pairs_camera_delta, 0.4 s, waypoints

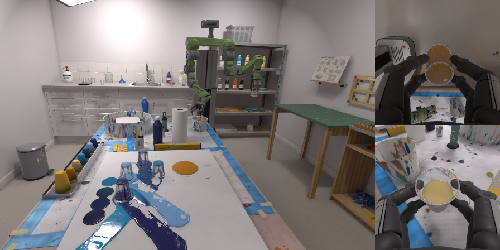R 72 -109 1863, -47 69 -55, -85 -19 48, 45, tips 18 -30 146, 18 31 146, -18 29 146, -18 -29 146. L 605 -318 1842, -3 95 31, 13 31 -94, 36, tips 18 29 146, 18 -23 146, -18 -20 146, -18 26 146. Base. Camera 559, 3 -95 -31

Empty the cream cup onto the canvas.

R: position x=-11 y=-82 z=-44 rotation rx=-0.1 ry=+0.0 rz=+0.2 grip=-15 thumb thumb_x=+0 thumb_y=+9 thumb_z=-2 index index_x=+0 index_y=-14 index_z=-3 middle middle_x=+0 middle_y=-13 middle_z=-3 ring ring_x=+0 ring_y=+12 ring_z=-3 | L: position x=+0 y=+0 z=+0 grip=-15 thumb thumb_x=-1 thumb_y=-6 thumb_z=-1 index index_x=-1 index_y=+9 index_z=-3 middle middle_x=-1 middle_y=+6 middle_z=-2 ring ring_x=-1 ring_y=-9 ring_z=-2 | base forward=+0 left=+0 turn_left=+0.0
